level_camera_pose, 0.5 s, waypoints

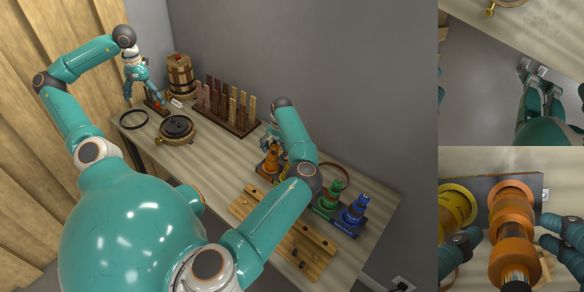R 185 773 690, -1 100 2, -71 -2 70, 53, tips 0 -36 145, 12 35 146, -12 35 146. L -308 554 787, 0 100 0, 94 0 -33, 126, tips 0 75 145, 12 -74 147, -12 -74 147. Base. Camera 1726, -4 72 69, 100 5 0
R546693422499600502429498570053t500500500i500500500m500500500 L423638447500600500594500467126t500500500i500500500m500500500 B500500500

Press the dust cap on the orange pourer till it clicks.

R547695422499600500429499570047t500504500i500492500m500492500
